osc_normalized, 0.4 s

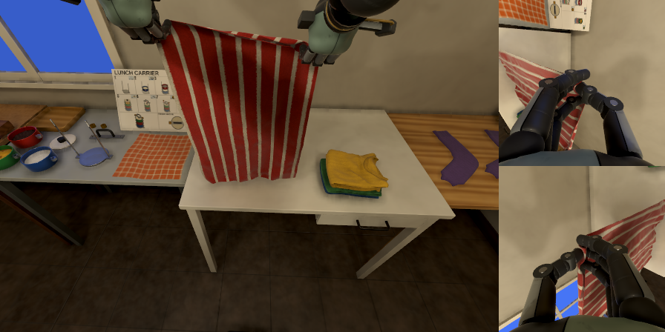R 644 -121 1344, 82 2 -58, -58 3 -82, 0, tips 0 -6 142, 23 1 144, 0 11 146, -23 4 145. L 645 210 1381, 81 0 -58, 58 0 81, 0, tips 0 -2 143, 23 2 143, 0 -15 149, -23 3 144. Base. Head 2 47. Camera 136 3 1511, 68 2 -73, 3 -100 0

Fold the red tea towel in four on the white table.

[-0.238, 0.012, -0.037, -0.003, 0.005, 0.021, 1.00, 0.000, 0.000, 0.000, 0.000, 0.000, 0.000, 0.000, 0.000, 0.000, 0.000, 0.000, 0.000, -0.254, -0.009, -0.001, 0.012, -0.001, 0.020, 1.00, 0.000, 0.000, 0.000, 0.000, 0.000, 0.000, 0.000, 0.000, 0.000, 0.000, 0.000, 0.000, 0.000, 0.000, 0.000, 0.000, 0.000]
